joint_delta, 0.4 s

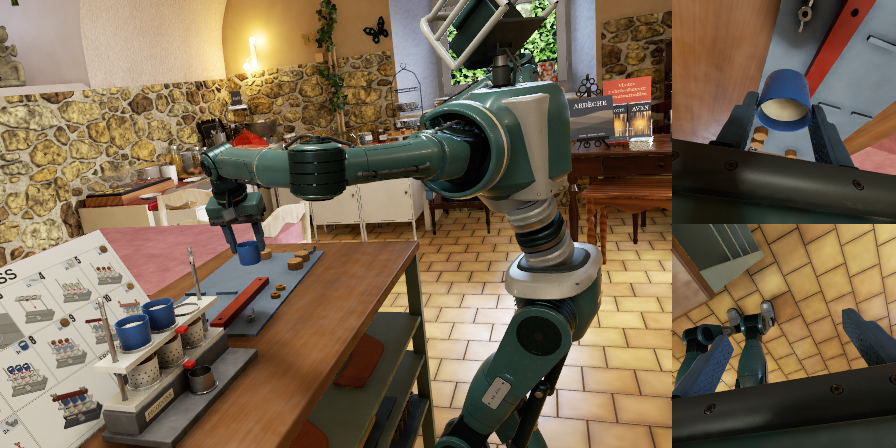R joints -28 116 18 125 102 -67 43, 349 -329 982, 0 0 -100, 0 -100 0, 110. L joints 108 74 -106 93 -70 77 -47, 475 377 1028, 16 -31 -94, 90 43 1, 50. Torso joints 413. Base. Camera -354 1191 1341, 57 -79 -25, -82 -55 -13

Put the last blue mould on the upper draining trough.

L523622539474499622339492 B500500500
